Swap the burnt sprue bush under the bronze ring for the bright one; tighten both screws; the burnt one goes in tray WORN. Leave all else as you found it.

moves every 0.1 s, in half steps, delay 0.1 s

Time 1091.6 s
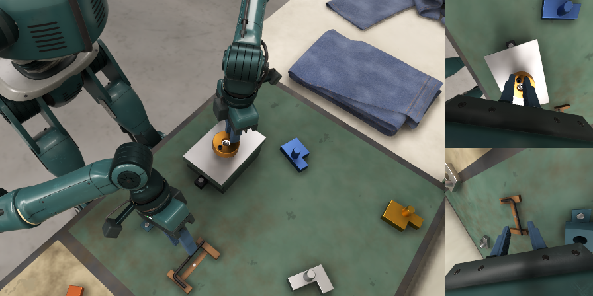C557 R494678309539587470432550553036e405659314 L518666367501600499556499417017e523608443

L500500500499380503500
L500500500501380502500e496488497
L500500500501378502500
L500500500500378500500e497488499
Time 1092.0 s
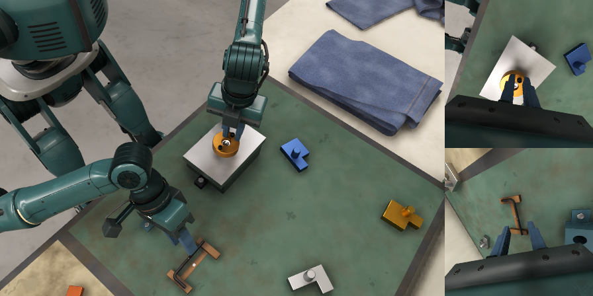C557 R494678309539587470432550553036e405659314 L518666367500600499600500503017e522606442

L500500500498378501500
L500500500498378501500e497484502
L500500500501380502500
L497500499501380502500
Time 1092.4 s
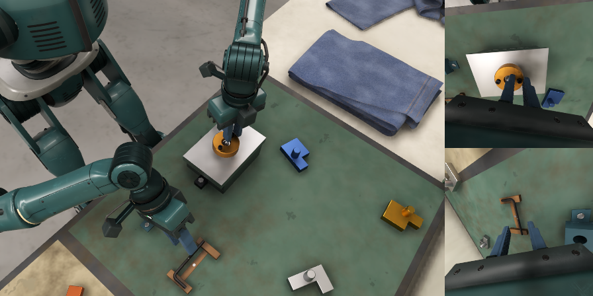C557 R494678309539587470432550553036e405659314 L518666367501600499568501573017e522603442

L500500500500380500500e495484498
L501500502500378500500
L500500500498378501500
L500500500498378501500e495482498
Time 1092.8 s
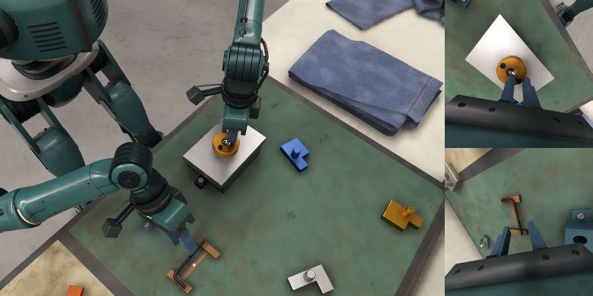C557 R494678309539587470432550553036e405659314 L518666367501600499485501599017e521601442

L501500502500380500500
L500500500500380500500
L500500500498388501483e493482495
L500500500500430500500
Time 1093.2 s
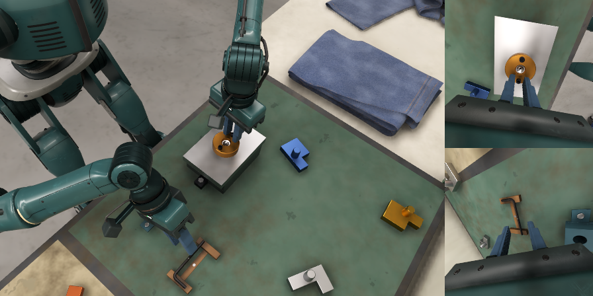C557 R494677309539587470432550553036e405659314 L518666367500600499414501551017e519597441

L498500501500474500500
L498500501
hold
hold
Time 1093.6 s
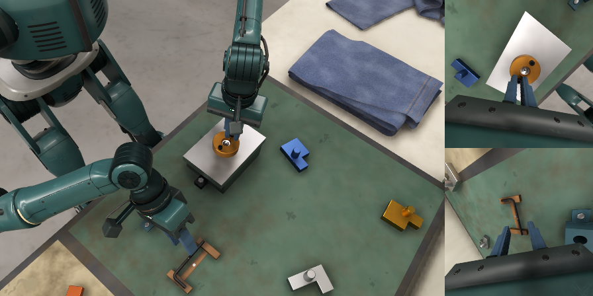C557 R494678309539587470432550553036e405659314 L518666367501600499405501532009e519596441

L498500501500550500500
L498500501500600500500
L498500501500622500500e507518501
L497500499502622499500
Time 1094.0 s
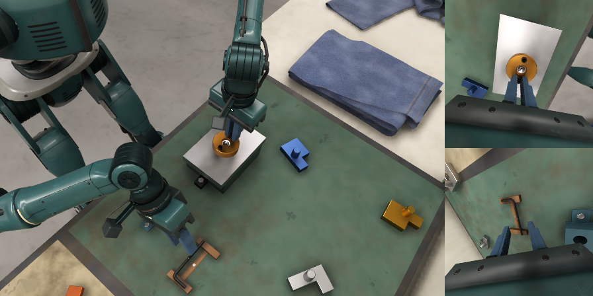C557 R494678309539587470432550553036e405659314 L518666367501600498438502579009e520599442

L497500499502620499500
L499500498500622500500e505514502
L499500498500620500500
L499500498500620500500
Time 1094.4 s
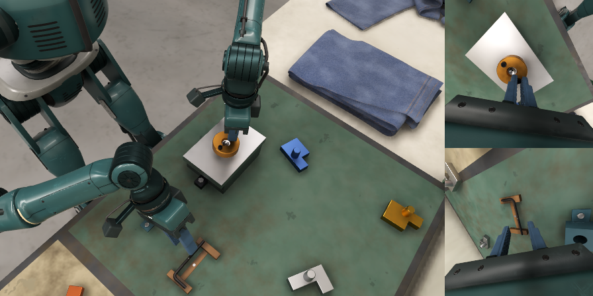C557 R494677309540587470432550553036e405659314 L518666368501600499522501597009e521602442

L499498498500622500500e504512503
L499498498500622500500
L499498498500622500500
L499498498500622500500e502508499
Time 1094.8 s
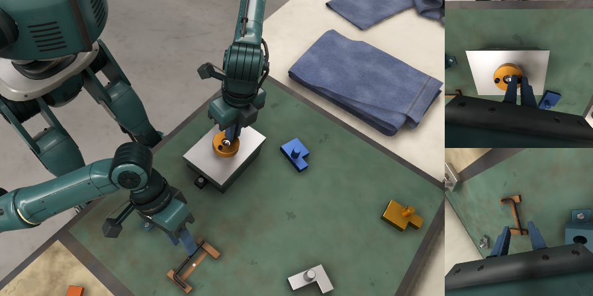C557 R494678309539587470432550553036e405659314 L518666368500600499590500543009e522605443

L499498498499620498500
L498498497499620498500
L498498497500622500500
L498498497500622500500e501508497
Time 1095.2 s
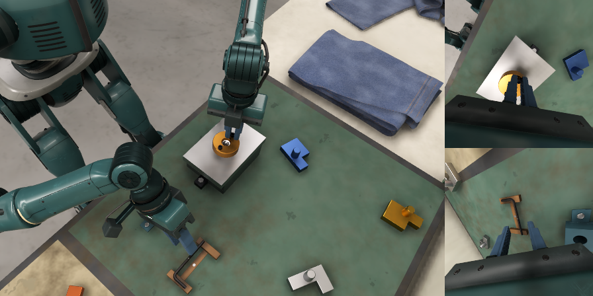C557 R494678309539587470432550553036e405659314 L519666368500600499584499447009e523608443

L496498497499622498500
L496498497499622498500
L496498497500622500500e501506497
L496498497500620500500
